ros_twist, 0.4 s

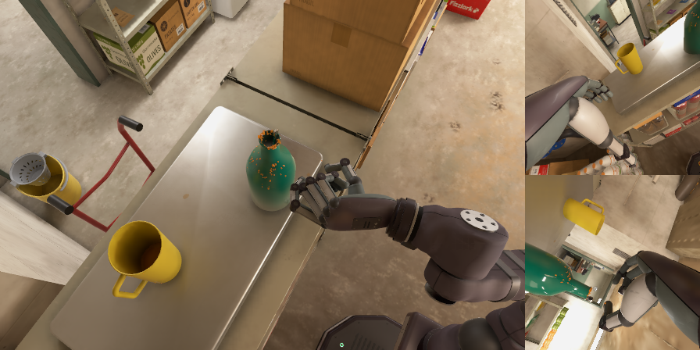R 592 -204 1601, 84 -51 -19, 52 85 4, 20, tips 15 16 121, 15 68 123, 6 35 80, -9 32 70, -22 31 63. L 456 194 1587, 0 0 -100, -100 0 0, 114, tips 15 24 137, 21 -109 141, 4 -109 140, -13 -110 136, -28 -111 118. Camera 522 43 2123, 24 -34 -91, -86 -51 -4

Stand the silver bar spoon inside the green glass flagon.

right_twist: {linear: {x: 0.000, y: 0.000, z: 0.000}, angular: {x: 0.00, y: 0.00, z: 0.00}}
right_gripper: {position: 0.050}
right_thumb: {thumb_x: 0.000, thumb_y: -0.053, thumb_z: 0.036}
right_index: {index_x: -0.001, index_y: 0.069, index_z: 0.017}
right_middle: {middle_x: -0.004, middle_y: 0.044, middle_z: 0.068}
right_ring: {ring_x: -0.003, ring_y: 0.013, ring_z: 0.047}
right_little: {little_x: -0.003, little_y: -0.001, little_z: 0.029}
left_twist: {linear: {x: 0.000, y: 0.000, z: 0.000}, angular: {x: 0.00, y: 0.00, z: 0.00}}
left_gripper: {position: 0.114}
left_thumb: {thumb_x: 0.000, thumb_y: 0.000, thumb_z: 0.000}
left_index: {index_x: 0.000, index_y: 0.000, index_z: 0.000}
left_middle: {middle_x: 0.000, middle_y: 0.000, middle_z: 0.000}
left_ring: {ring_x: 0.000, ring_y: 0.000, ring_z: 0.000}
left_little: {little_x: 0.000, little_y: 0.000, little_z: 0.000}
